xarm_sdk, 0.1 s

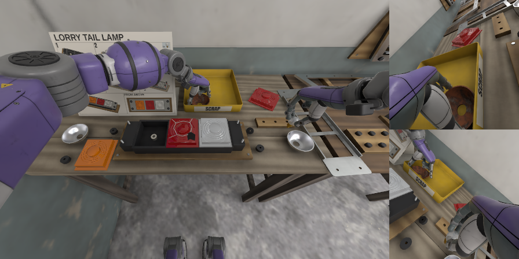R 420 -298 118, 0 0 -100, 97 23 0, 14, tips 14 32 124, 23 59 124, 6 63 124, -10 43 56. L 620 -23 13, 0 0 -100, -55 84 0, 69, tips 15 12 123, 15 -101 125, 6 -43 74, -10 -40 66. Base. Head 0 54. Camera 155 0 435, 58 0 -81, 0 -100 0
right.set_servo_cartesian([420.4, -297.7, 118.3, -179.8, -0.1, 103.3])
right.set_gripper_position(128)
right.move_thumb(14.3, 31.8, 123.8)
right.move_index(23.1, 59.2, 124.0)
right.move_middle(6.3, 63.3, 124.2)
right.move_ring(-9.9, 43.2, 55.8)
left.set_servo_cartesian([620.5, -23.4, 13.0, -180.0, -0.2, -146.6])
left.set_gripper_position(611)
left.move_thumb(14.8, 11.8, 123.1)
left.move_index(15.0, -101.1, 125.1)
left.move_middle(6.2, -43.4, 74.2)
left.move_ring(-9.8, -40.0, 66.0)
base.move(0.0, 0.0, 0.0)
head.move(-0.1, 54.3)

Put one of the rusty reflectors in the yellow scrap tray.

right.set_servo_cartesian([420.2, -297.6, 118.0, -179.8, -0.1, 103.3])
right.set_gripper_position(1)
right.move_thumb(17.5, 61.5, 111.3)
right.move_index(21.0, 46.7, 119.2)
right.move_middle(5.4, 46.6, 115.7)
right.move_ring(-9.8, 43.2, 55.8)
left.set_servo_cartesian([620.5, -23.4, 15.0, -180.0, -0.2, -146.6])
left.set_gripper_position(612)
left.move_thumb(14.9, 11.0, 123.5)
left.move_index(15.0, -105.2, 123.5)
left.move_middle(6.3, -43.4, 73.6)
left.move_ring(-9.8, -40.0, 66.1)
base.move(0.1, -0.1, 0.0)
head.move(0.0, 54.2)
